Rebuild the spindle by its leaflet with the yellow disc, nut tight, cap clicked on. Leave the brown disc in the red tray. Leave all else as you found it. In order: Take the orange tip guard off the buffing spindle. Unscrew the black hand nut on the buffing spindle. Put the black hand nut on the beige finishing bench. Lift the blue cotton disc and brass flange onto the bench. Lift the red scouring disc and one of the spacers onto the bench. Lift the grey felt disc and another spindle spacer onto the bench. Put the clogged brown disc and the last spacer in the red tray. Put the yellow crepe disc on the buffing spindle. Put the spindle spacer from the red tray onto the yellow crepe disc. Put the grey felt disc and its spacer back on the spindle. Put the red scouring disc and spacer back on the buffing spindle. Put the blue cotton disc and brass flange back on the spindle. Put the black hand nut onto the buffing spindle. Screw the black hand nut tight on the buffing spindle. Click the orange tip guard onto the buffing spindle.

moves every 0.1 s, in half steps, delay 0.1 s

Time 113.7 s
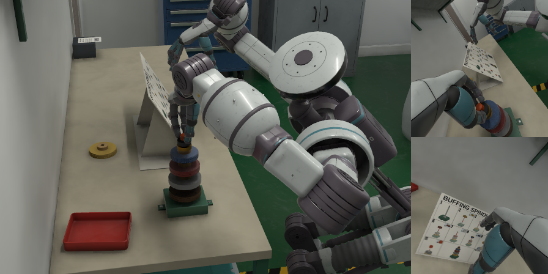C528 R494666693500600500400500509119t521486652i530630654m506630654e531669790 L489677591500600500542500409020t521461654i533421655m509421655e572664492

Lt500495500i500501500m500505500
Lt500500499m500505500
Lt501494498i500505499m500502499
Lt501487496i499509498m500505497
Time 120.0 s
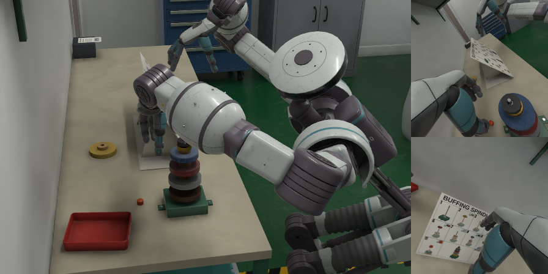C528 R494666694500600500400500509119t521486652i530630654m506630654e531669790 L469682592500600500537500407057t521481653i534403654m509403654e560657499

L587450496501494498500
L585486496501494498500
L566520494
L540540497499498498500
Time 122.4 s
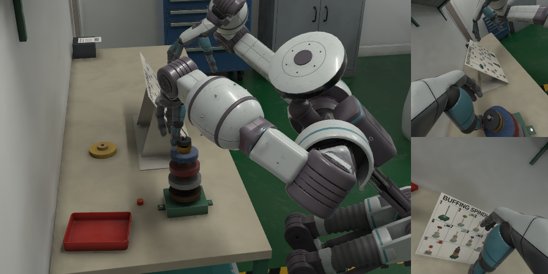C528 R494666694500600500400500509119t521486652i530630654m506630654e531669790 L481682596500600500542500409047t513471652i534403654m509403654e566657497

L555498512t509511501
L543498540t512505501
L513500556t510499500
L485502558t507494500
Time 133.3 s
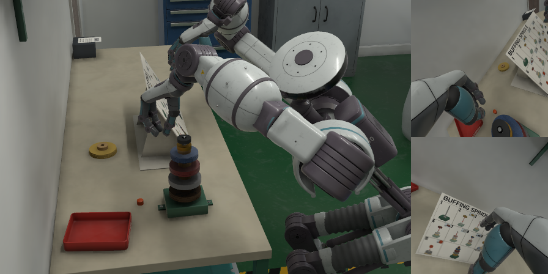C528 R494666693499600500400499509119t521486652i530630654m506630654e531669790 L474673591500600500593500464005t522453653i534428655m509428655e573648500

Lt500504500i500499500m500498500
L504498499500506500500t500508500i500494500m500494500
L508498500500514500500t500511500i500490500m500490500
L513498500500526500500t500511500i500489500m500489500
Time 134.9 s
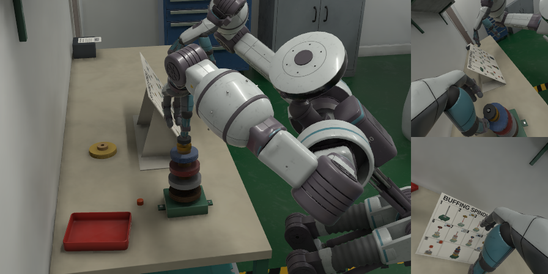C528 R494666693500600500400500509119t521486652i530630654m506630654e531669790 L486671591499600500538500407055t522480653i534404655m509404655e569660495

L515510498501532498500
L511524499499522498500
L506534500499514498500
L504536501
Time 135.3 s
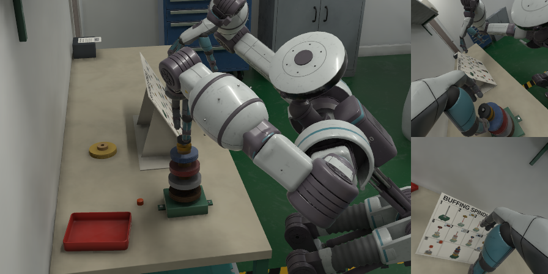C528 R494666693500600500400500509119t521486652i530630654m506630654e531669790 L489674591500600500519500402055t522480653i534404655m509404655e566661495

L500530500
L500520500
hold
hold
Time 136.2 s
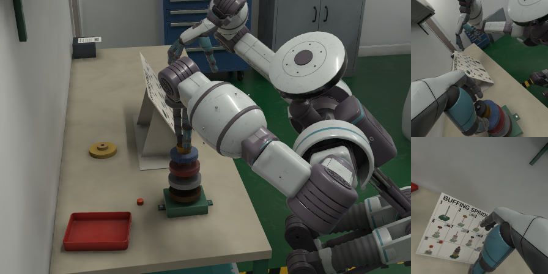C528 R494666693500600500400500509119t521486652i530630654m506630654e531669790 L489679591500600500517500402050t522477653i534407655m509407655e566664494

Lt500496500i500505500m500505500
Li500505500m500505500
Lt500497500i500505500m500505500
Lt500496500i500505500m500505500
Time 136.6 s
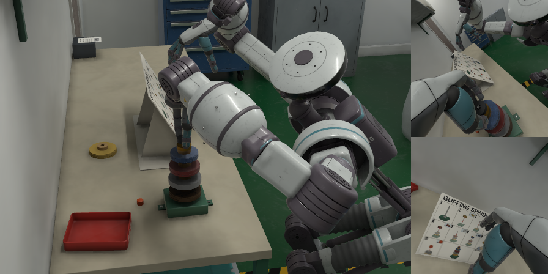C528 R494666693500600500400500509119t521486652i530630654m506630654e531669790 L489679591500600500517500402039t522472653i534413655m509413655e566664494

Li500505500m500505500
Lt499500500i500501500m500501500
Lt500494499i499502499m500503499
Lt501487497i499505498m500506497
Lt501482496i499508498m500509497
Li499508498
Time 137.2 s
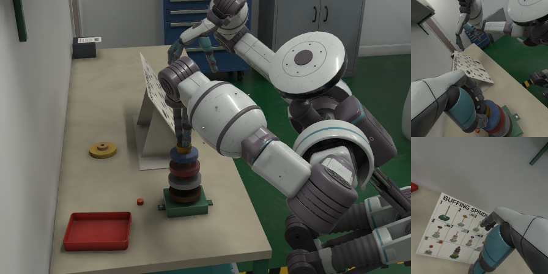C528 R494666693500600500400500509119t521486652i530630654m506630654e531669790 L489679591500600500517500402032t522469653i534417654m509416654e566664494

Li499509498m500509497
hold
hold
Lt501483496
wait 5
L500496500
L500496500500486500500
L500496500500460500500
L502496501499432502500
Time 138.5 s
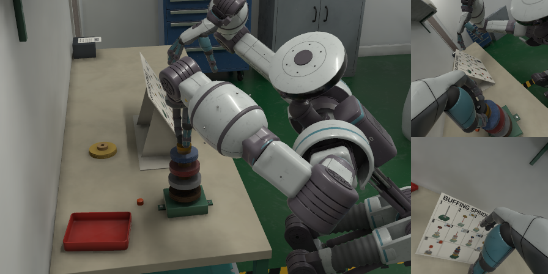C528 R494666693500600500400500509119t521486652i530630654m506630654e531669790 L489679591501600499524499403031t522469653i534418654m509417655e567664494

L502498499499414502500
L502498501499404502500e536502490
L502498501501400502500
L502498501499400502500
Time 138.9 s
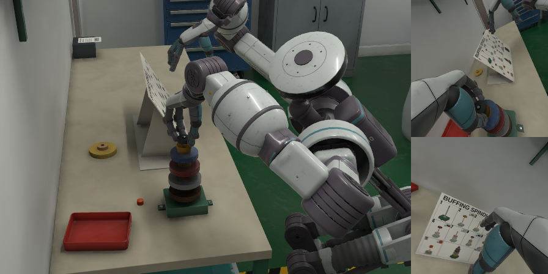C528 R494666694500600500400500509119t521486652i530630654m506630654e531669790 L489679591501600500575499433031t522469653i534418654m509416655e574665491

L502500501499400502500
L502500501498404501500
L502500501498412501500
L502498501498434501500t502484496m499510497
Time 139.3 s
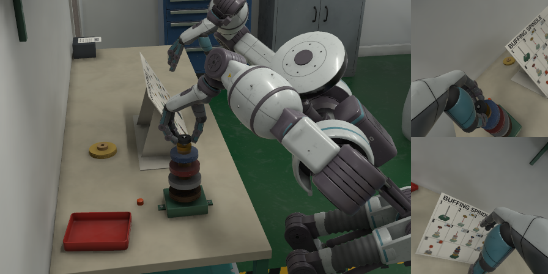C528 R494666694500600500400500509119t521486652i530630654m506630654e531669790 L489679591501600501600499495031t522468653i534417654m509416655e579654495

L502498501498464501500
L501496498
hold
hold
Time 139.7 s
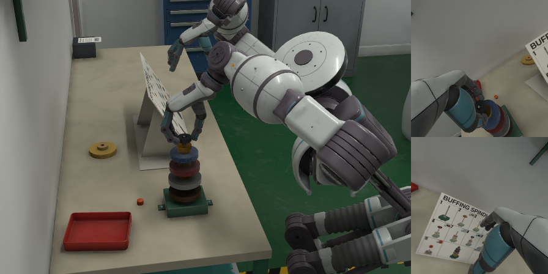C528 R494666693500600500400500509119t521486652i530630654m506630654e531669790 L489678591500600501598500518031t523468653i534418654m509417655e581642502

hold
L502482501
L500462500500502500500
L489448501500510500500
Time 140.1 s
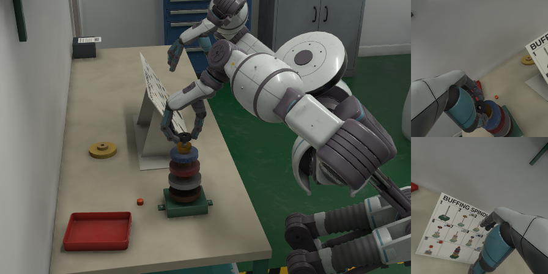C528 R494666693500600500400500509119t521486652i530630654m506630654e531669790 L489676591500600500598500517031t523469653i534418654m509417655e581642502

L473452500500520500500
L444470500500530500500
L421492498500536500500
L413524499500538500500
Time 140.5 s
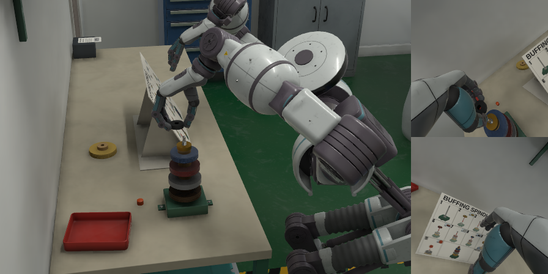C528 R494666693499600500400499509119t521486652i530630654m506630654e531669790 L482668592500600500600500502031t523469653i534418654m509417655e580640503

L419548499500538500500
L427568500502540501500
L434578497502540501500
L438586497501540502500
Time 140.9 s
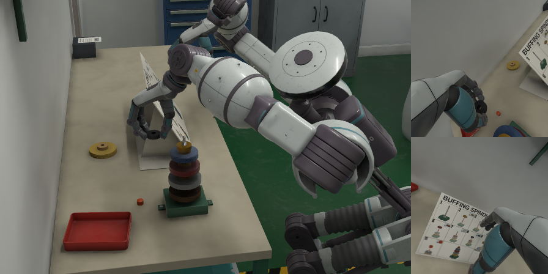C528 R494666694499600500400499509119t521486652i530630654m506630654e531669790 L466678591501600499597499475031t523469653i534418654m509417655e569645503

L440592499501538502500t499484496
L442596500502538501500
L444598500502540501500
L446602499502540501500
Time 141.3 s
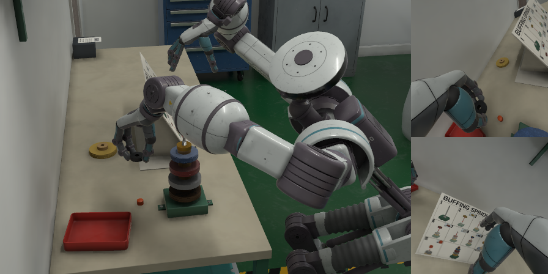C528 R494666693499600500400499509119t521486652i530630654m506630654e531669790 L454696591501600499586499450031t522469653i534418654m509417655e560654501

L449604497502538501500
L452606499502536501500
L454604499502534501500
L463596499502530501500
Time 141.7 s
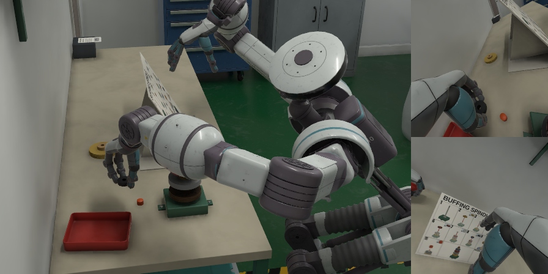C528 R494666693499600500400499509119t521486652i530630654m506630654e531669790 L444717590500600499570499429031t522469653i534418654m509417655e550662501

L475582501502526501500
L487558500501518502500
L496538499t500487498i499506499m500507498
L500518500500502500500t500496499i500502499m500502499
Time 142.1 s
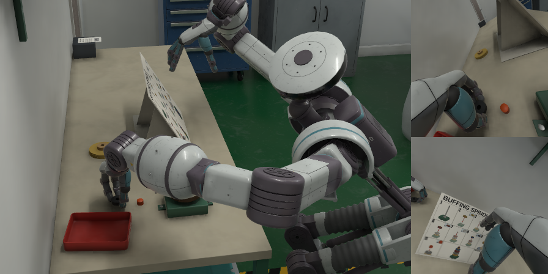C528 R494666693500600500400500509119t521486652i530630654m506630654e531669790 L439732590500600500558500418031t522469653i534418654m509417655e543668502

L502508501t500501500i500499500m500499500
hold
L500502500i500499500m500499500
Lt500501500i500499500m500499500
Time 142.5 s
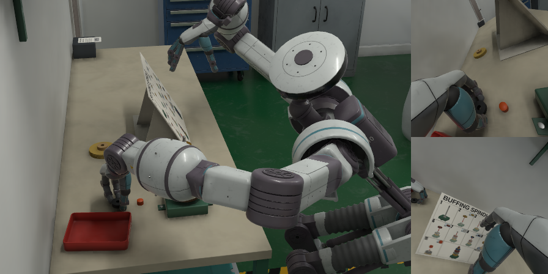C528 R494666694500600500400500509119t521486652i530630654m506630654e531669790 L439733590500600500557500418034t522471653i534416654m509416655e542669502

Lt500503500i500497500m500497500
Lt500507500i500492500m500491500
Lt500512500i499488500m500486500
Lt499513500i499489500m500486500
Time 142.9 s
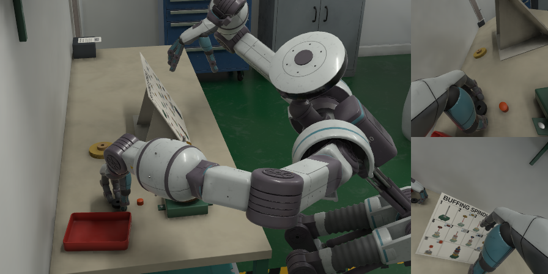C528 R494666693500600500400500509119t521486652i530630654m506630654e531669790 L439733590500600500558500418043t522475653i535411654m509410654e542669502

Lt499508500i499492500m501489500
L500500500t499500500i499495500
L500488500t500496500
L500472500i500501500m500499500
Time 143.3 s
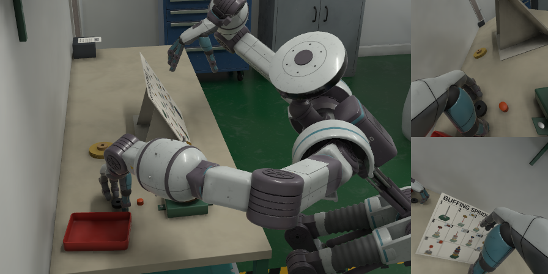C528 R494666693500600500400500509119t521486652i530630654m506630654e531669790 L439733590500600500558500418063t521483653i533401654m509398654e543669502

L500460500i501503500m500504500
L500460500m500506500
L500476500
L500490500
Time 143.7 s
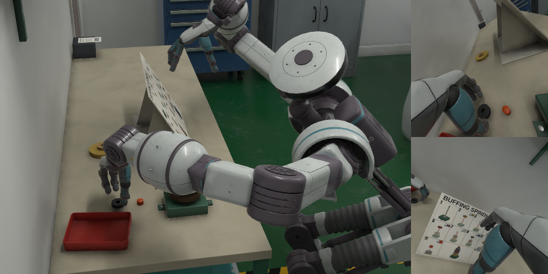C528 R494666693500600500400500509119t521486652i530630654m506630654e531669790 L439726590500600500558500418057t521480653i534403654m509402654e543667502

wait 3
Lt500501500i499499500m500501500
Lt500507501i498492502m499512495
Lt500518502i494480502m498530478
Lt500527500i493474500m499539454
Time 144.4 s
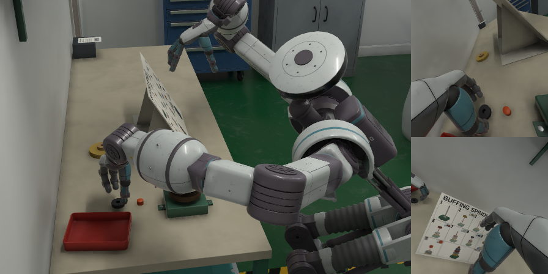C528 R494666693500600500400500509119t521486652i530630654m506630654e531669790 L439726590500600500558500418058t521482653i533401655m509406653e543667502

Lt500526498i492478497m500528449
Li493488496m501511468
Lm501501485
Li498497499m500500493
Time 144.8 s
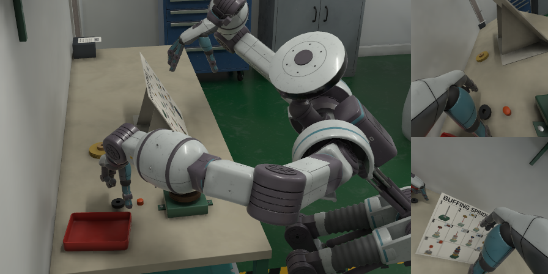C528 R494666693500600500400500509119t521486652i530630654m506630654e531669790 L439726590500600500558500418082t521512652i524373654m508445599e543667502

hold
Lt500501500m500501498
hold
L500490500
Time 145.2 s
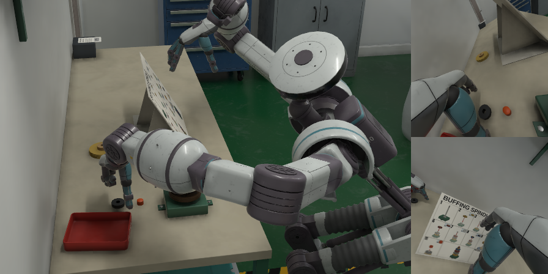C528 R494666693500600500400500509119t521486652i530630654m506630654e531669790 L439726590500600500558500418084t521514651i522372653m508445593e543667502

L500472500502500499500
L509444498505496497500t500491502i499503501
L522422496509492492500t500488501i499507501
L540408493510488488500t500486501i500510501
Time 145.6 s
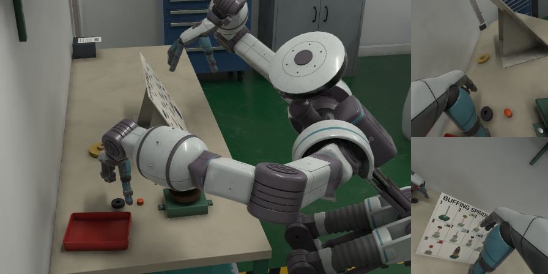C528 R494666693500600500400500509119t521486652i530630654m506630654e531669790 L440720590501600501558500419083t521512652i522373653m508446593e544666502

L552406492512486487500t500495500e536496483
L561412491512486487500t500496500i500501499e542504479
L565416490512486487500i500501499
L569420491512486487500t500497500i500501500
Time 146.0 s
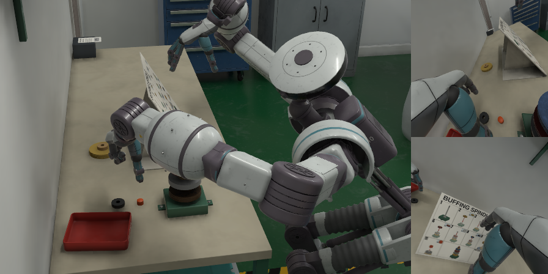C528 R494666694500600500400500509119t521486652i530630654m506630654e531670790 L450702589508599510566502424066t521500653i522383655m508446593e552665499

L575420493513486485500t500492501i500508501m500500498
L581430494513486485500t500499500i500502500m500499500
L587438496513486485500t500501500m500500501
L593462502513486485500m500500501
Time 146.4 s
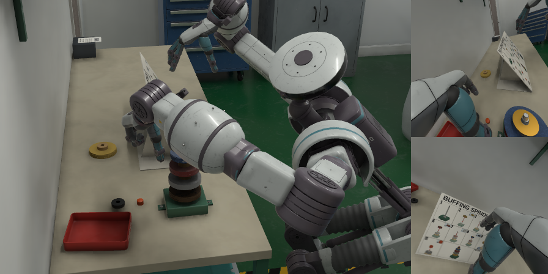C528 R494666694500600500400500509119t521486652i530630654m506630654e531670790 L465686588515597520573503432057t522495654i521388655m508446592e561667494

L598488508513486483500
L587518509513488485500t500501500
L562538508510490486500
L534546504507492490500
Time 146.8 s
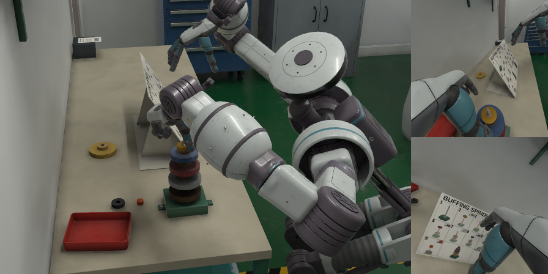C528 R494666693500600500400500509119t521486652i530630654m506630654e531670790 L484682590521593531580501440061t521498653i521386655m508446593e571677488

L512540501
L502526501t500497500i500504500
L500514500t500496500i500505500
Lt500496500i500505500
